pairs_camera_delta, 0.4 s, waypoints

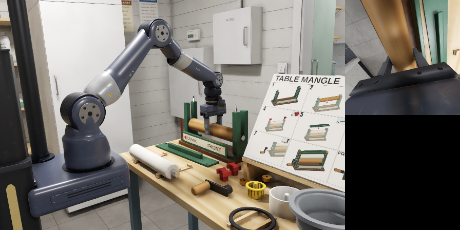R 180 69 1247, 4 98 21, -83 15 -53, 57. Base. Camera 430, -5 -98 -21

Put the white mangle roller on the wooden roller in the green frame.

position x=-1 y=+0 z=+0 grip=+16
